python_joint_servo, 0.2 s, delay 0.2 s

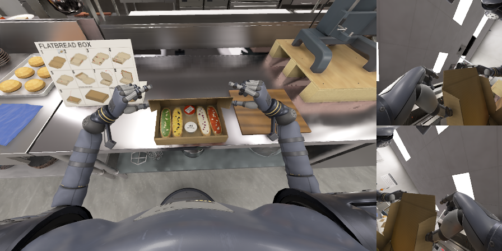R joints 0 30 8 109 141 -61 -95, 455 -187 214, 49 86 -17, -14 27 95, 60, tips 18 -5 124, 15 97 126, 6 44 74, -10 40 66, -21 39 60. L joints 5 29 -5 112 139 -52 -99, 460 111 215, 46 -88 -16, 16 25 -95, 60, tips 17 5 124, 15 -96 125, 6 -44 74, -10 -40 66, -21 -39 60. Torso joints 730. Base. Head -4 57. Camera 120 -5 538, 54 -4 -84, -7 -100 0
right.servo_j([0.008, 0.517, 0.148, 1.904, 2.454, -1.073, -1.658])
right.gripper.move(0.060)
right.move_thumb(0.018, -0.005, 0.124)
right.move_index(0.015, 0.097, 0.126)
right.move_middle(0.006, 0.044, 0.074)
right.move_ring(-0.010, 0.040, 0.066)
right.move_little(-0.021, 0.039, 0.060)
left.servo_j([0.083, 0.504, -0.084, 1.952, 2.431, -0.906, -1.732])
left.gripper.move(0.060)
left.move_thumb(0.017, 0.005, 0.124)
left.move_index(0.015, -0.096, 0.125)
left.move_middle(0.006, -0.044, 0.074)
left.move_ring(-0.010, -0.040, 0.066)
left.move_little(-0.021, -0.039, 0.060)
torso.move(0.730)
base.move(0.000, 0.000, 0.000)
head.move(-0.071, 0.994)

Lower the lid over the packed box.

right.servo_j([0.154, 0.704, 0.001, 1.864, 2.357, -1.225, -1.538])
right.gripper.move(0.048)
right.move_thumb(0.022, -0.002, 0.125)
right.move_index(0.015, 0.096, 0.125)
left.servo_j([0.278, 0.685, -0.250, 1.916, 2.316, -1.041, -1.558])
left.move_thumb(0.021, 0.004, 0.125)
left.move_ring(-0.009, -0.040, 0.066)
